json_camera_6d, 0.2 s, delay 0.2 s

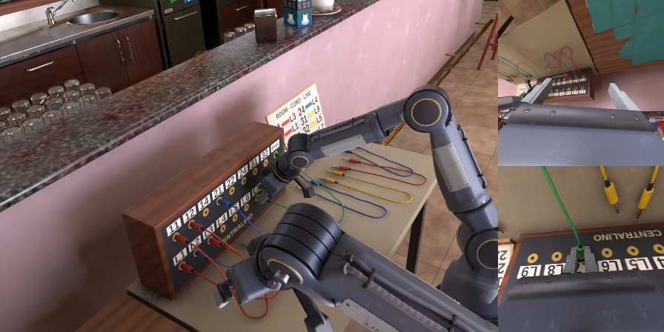R 42 90 1297, -39 57 72, -57 46 -68, 12. L 11 178 685, -21 42 88, -89 30 -35, 110. Base. Camera 832, -8 -85 -51
{"right": {"position": [0.042, 0.090, 1.297], "rotation": [0.719, 0.679, -0.147, -0.574, 0.461, -0.677], "gripper": 0.012}, "left": {"position": [0.011, 0.178, 0.685], "rotation": [0.410, 0.857, -0.313, -0.888, 0.296, -0.352], "gripper": 0.110}, "base": [0.000, 0.000, 0.000]}

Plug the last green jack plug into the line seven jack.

{"right": {"position": [0.038, 0.088, 1.300], "rotation": [0.714, 0.686, -0.137, -0.573, 0.461, -0.678], "gripper": 0.000}, "left": {"position": [0.011, 0.178, 0.685], "rotation": [0.411, 0.856, -0.314, -0.888, 0.297, -0.351], "gripper": 0.110}, "base": [0.000, 0.000, 0.000]}
